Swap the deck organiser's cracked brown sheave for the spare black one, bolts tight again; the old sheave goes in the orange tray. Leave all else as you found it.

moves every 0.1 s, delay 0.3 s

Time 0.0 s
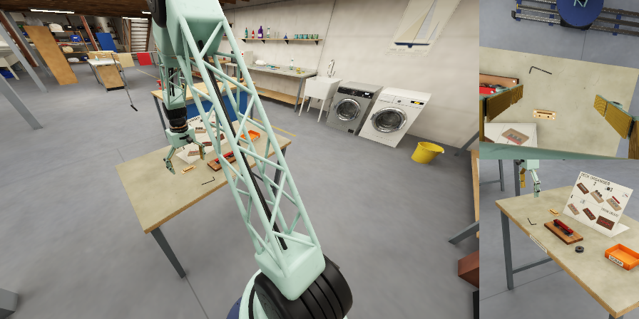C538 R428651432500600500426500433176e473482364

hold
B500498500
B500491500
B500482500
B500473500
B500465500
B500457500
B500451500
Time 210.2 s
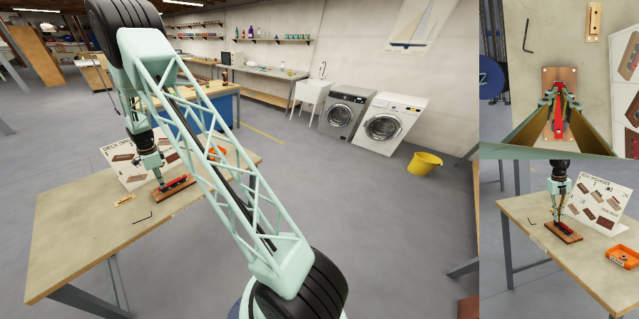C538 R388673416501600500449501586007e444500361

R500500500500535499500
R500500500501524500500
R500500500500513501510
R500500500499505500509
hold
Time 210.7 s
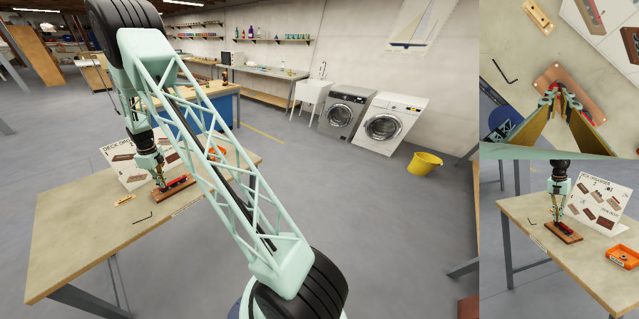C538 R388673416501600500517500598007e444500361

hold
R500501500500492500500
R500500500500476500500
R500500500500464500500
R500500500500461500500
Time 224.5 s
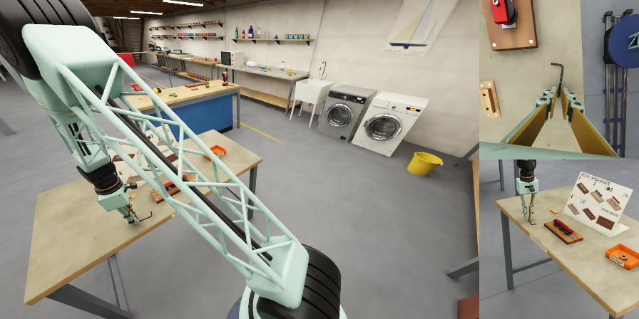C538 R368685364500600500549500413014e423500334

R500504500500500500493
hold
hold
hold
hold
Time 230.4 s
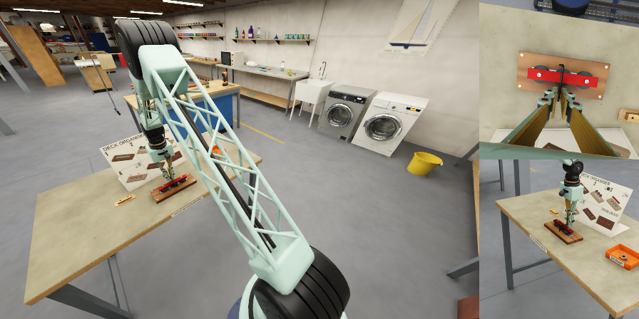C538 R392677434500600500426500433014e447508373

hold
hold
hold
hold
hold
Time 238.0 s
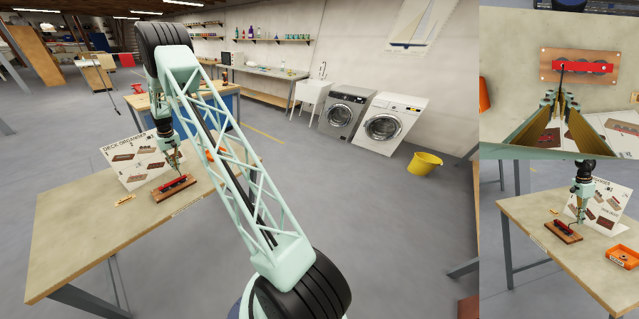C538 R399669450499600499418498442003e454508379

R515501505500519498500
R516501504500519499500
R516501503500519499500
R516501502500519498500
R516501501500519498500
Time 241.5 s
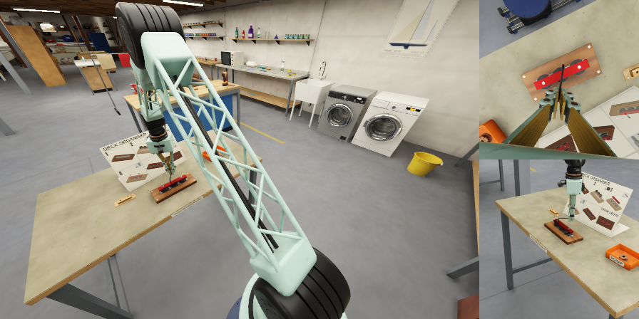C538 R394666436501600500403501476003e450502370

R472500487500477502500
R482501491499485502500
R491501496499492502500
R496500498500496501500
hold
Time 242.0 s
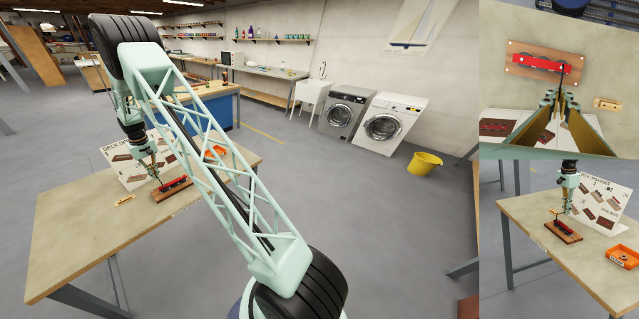C538 R374666426501600500433501426003e439506364

R499500500
hold
hold
R503500502
R505501504
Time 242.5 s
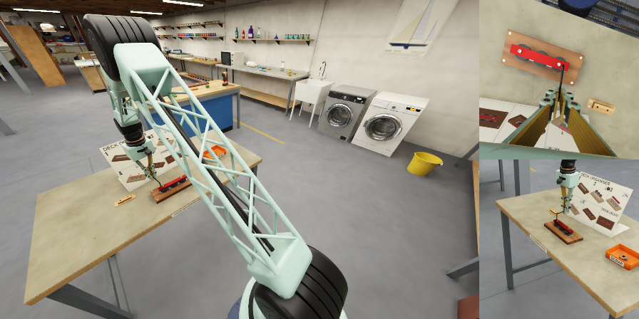C538 R371666425500600500439500421003e438506363

R505502504
R503502504500501500500
R502502503
R501502501
R500502500
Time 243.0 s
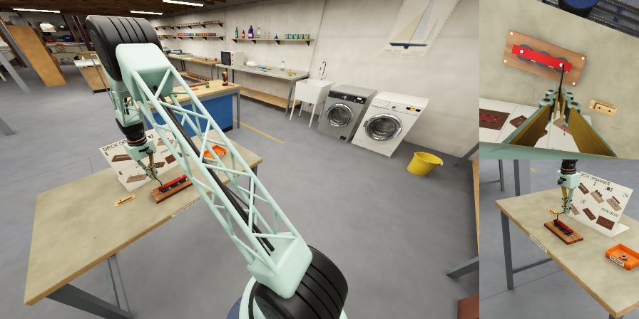C538 R372667426500600500439500421003e438507364

R500502500
hold
R501501500
hold
R500500501
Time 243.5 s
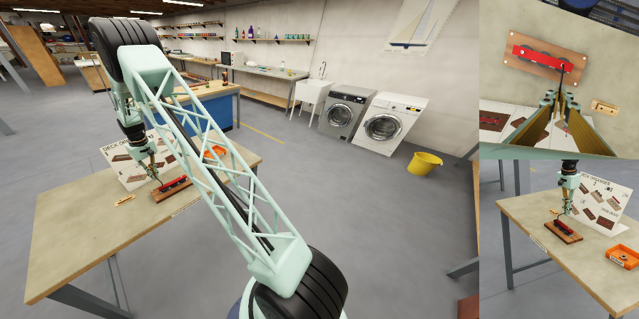C538 R373668427500600500439500421003e438508365

R499500501
hold
hold
R499501500
hold
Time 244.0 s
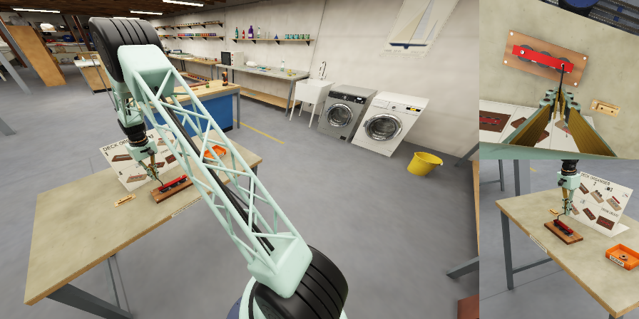C538 R373668427500600500438500421003e438508365

R500502500
hold
hold
R503501504500508500500
R507501508500516500500
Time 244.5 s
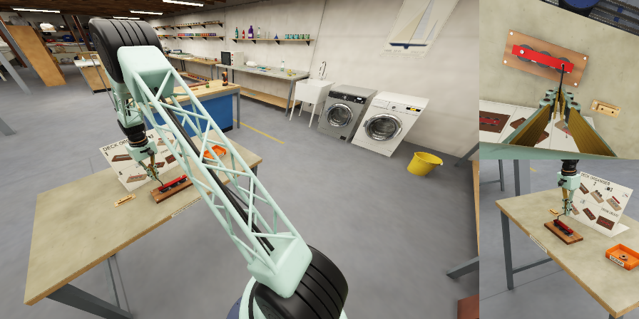C538 R373669427500600500439500421003e438508365

R509501509500518501500
R510500508501518501500
R510500507501518500500
R511501507501518499500
R512501506500519498500
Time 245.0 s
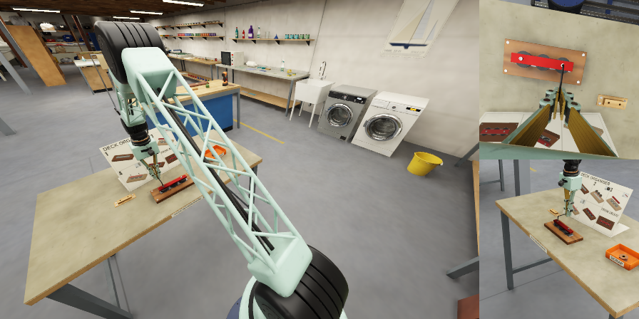C538 R376669430500600499425499434003e440508367

R512501505500519499500
R512501504500518499500
R513501503500518499500
R513501503500519498500
R514501502500519498500
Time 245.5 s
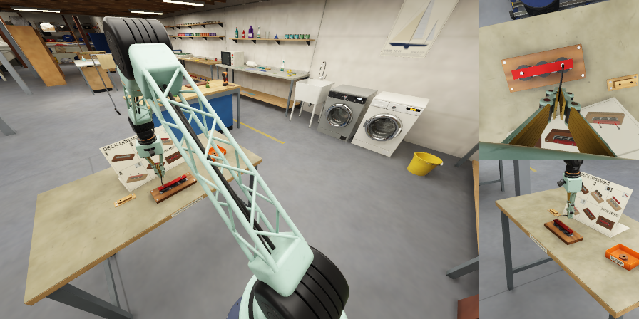C538 R381669433499600500407499464003e444507369

R514501501499519498500
R514501500499519499500
R514501498499518499500
R514501497499518498500
R514501497499519498500
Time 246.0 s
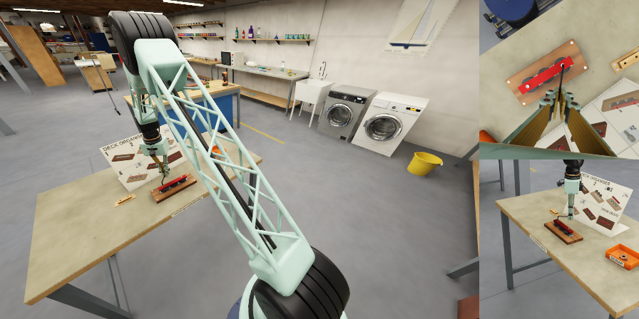C538 R388669435499600500400499498003e447504370

R514501496499519498500
R514501494499519498500
R514501493498519498500
R513501492498519499500
R513501492498519499500
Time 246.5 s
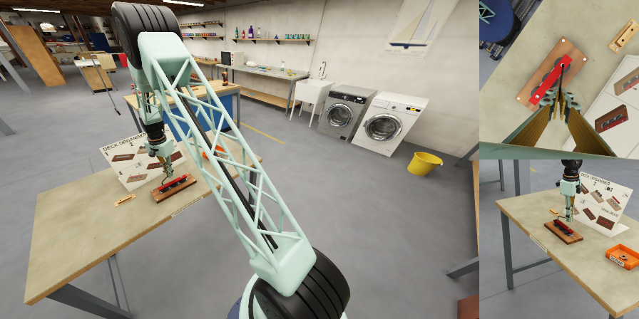C538 R394669434498600501405498532003e450501369

R513501490498519498500
R512501489498519498500
R511501488498519499500
R511501488497519499500
R510501487497519499500
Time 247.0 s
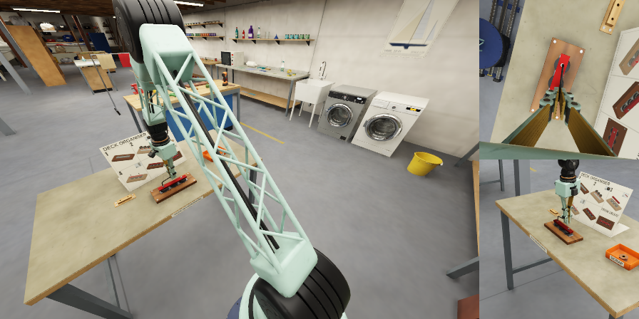C538 R400669430499600502422498563003e453497368

R509501486497519499500
R508501485498520499500
R507501484498520499500
R506501484497519499500
R505501484497519499500
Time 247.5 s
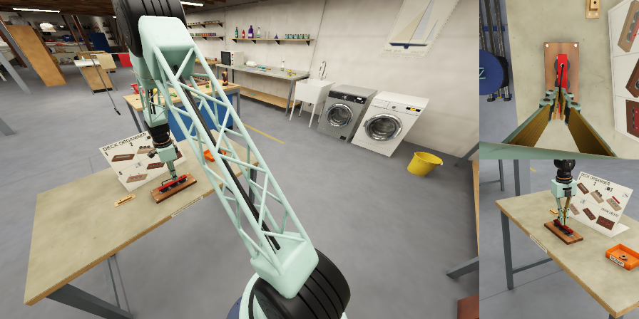C538 R404669425499600502448498585003e455494366

R504501483497520500500
R503501482498520500500
R502501482498519500500
R501501483497518500500
R500501487497512500500
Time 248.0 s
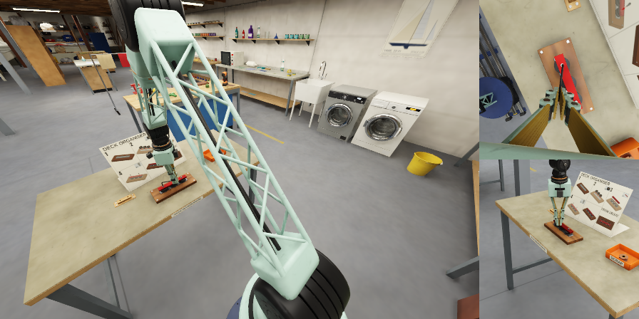C538 R407669419500600502481498598003e455492363

hold
hold
hold
R500501499499496500500
R500501504499492500500
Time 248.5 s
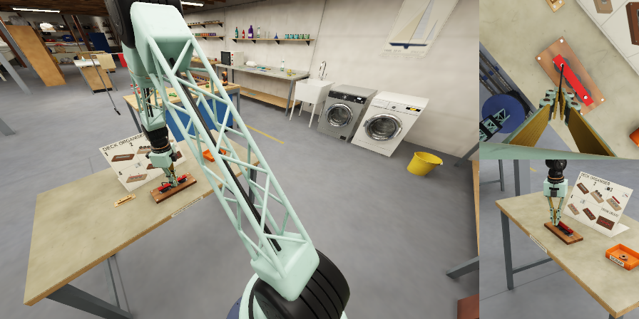C538 R407669415500600501504499600003e455490361

R500500504
R499498501
R499495500501499500500
R499492500501498500500
R498487498500496501500
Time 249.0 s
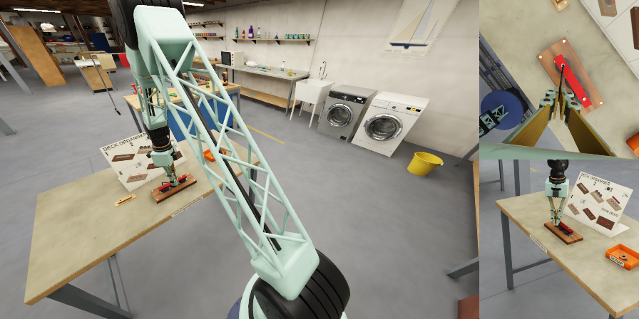C538 R407669416500600499497501600003e455491362

R497485494500491501500
R493490489499480500500
R489497485499469500500
R487501484500464500500
R488500483500463500500
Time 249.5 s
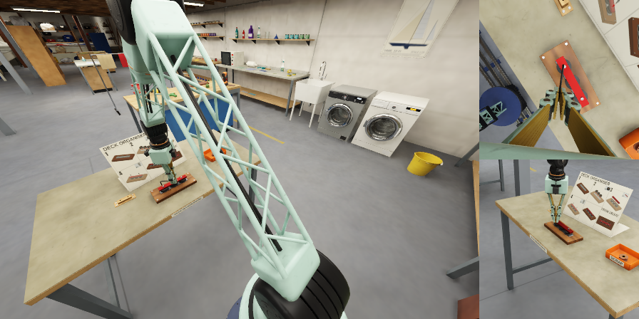C538 R406664415500600500490500599003e457488359

R487500482500463500500
R487500482499464500500
R487500482499464501500
R487500482499463501500
R488500482499463500500
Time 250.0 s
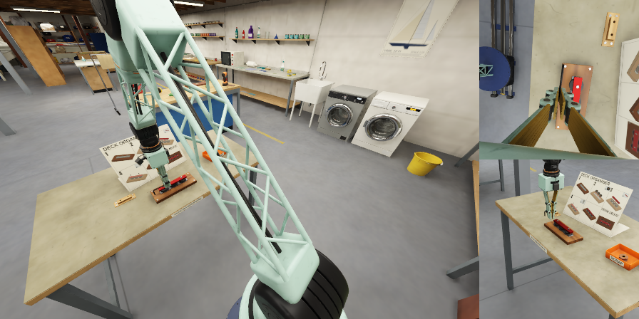C538 R400663406500600501430500572003e453487354

R487500482499463500500
R487500482500463501500
R487500482500463501500
R487500482499463500500
R487500482499463500500
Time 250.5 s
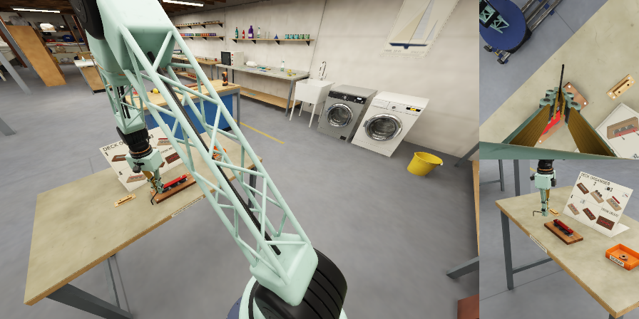C538 R393663396500600500400500509003e448486348

R487500482499463500500
R487500483500463501500
R487501482500463501500
R487500482499463500500
R487500482499463500500
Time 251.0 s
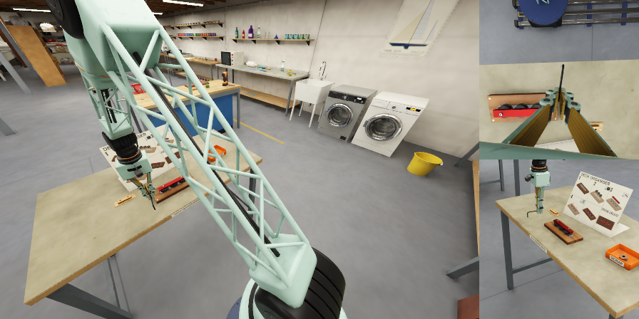C538 R386663386500600500420500441003e444486342

R487500482499463500500
R487500482500463501500
R487500482500463501500
R488502484499463501500
R489503485499463500500
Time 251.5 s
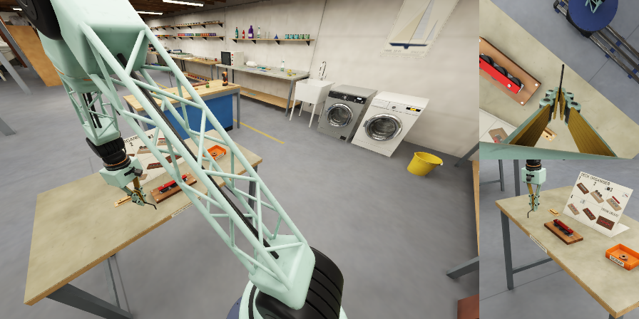C538 R378663376501600500479500402003e439486336

R491504487499463500500
R492506488501466501500
R492514489505478505500
R493521490509491508500
R496520494510498508500
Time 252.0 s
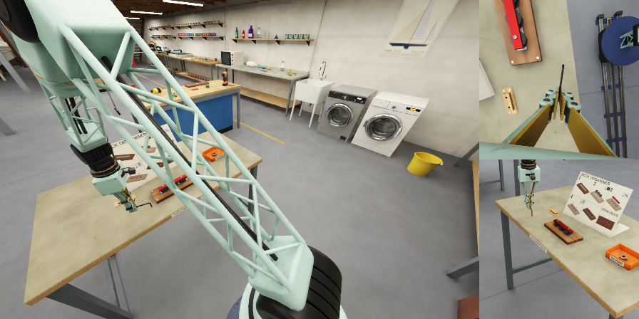C538 R372664368500600500549500413003e435487331

R499517498508500507500
R500515500506501506500
R500515501505501505500
R500514500504500503500
R499513499502500502500
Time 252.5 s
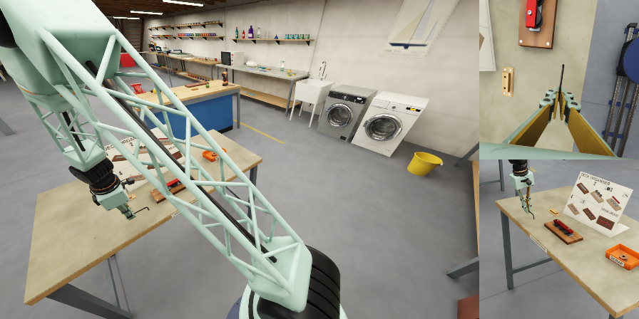C538 R369674364489599512565516426003e431488327

R500512499
R501511499
R500511500
R500509500
R500506500
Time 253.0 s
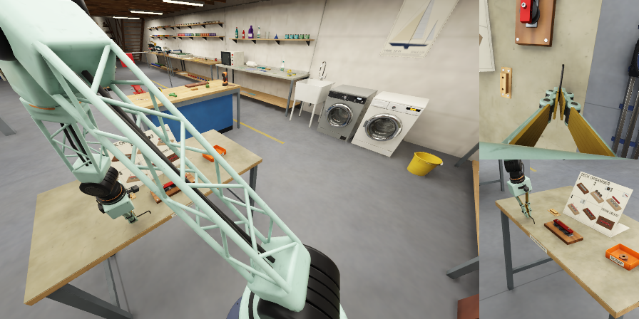C538 R369681364484597517563524426003e427492327

R501503500
hold
hold
R500500500
hold
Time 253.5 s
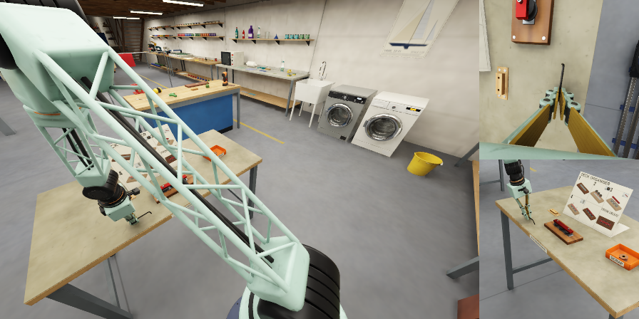C538 R369685364484597518564524427003e425495327

R500500500
hold
R500500500500500500518
hold
hold
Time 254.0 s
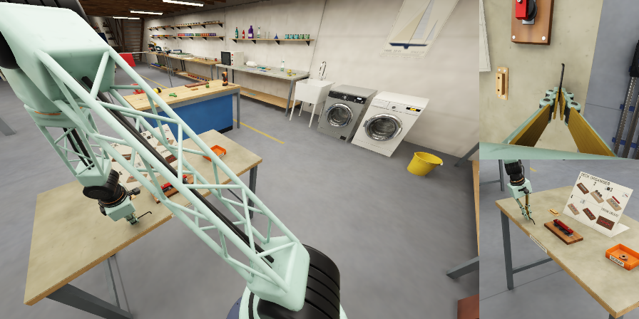C538 R369685364484597518563524426003e425494328

hold
hold
hold
hold
hold
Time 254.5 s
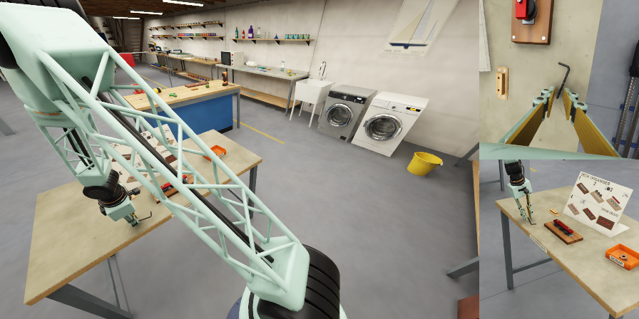C538 R369685364484597518563524426024e425494328

R500489500501500500500
R501478500
R504468498
R506466498499500499540
R511466494498500498540
R517469490496500496540
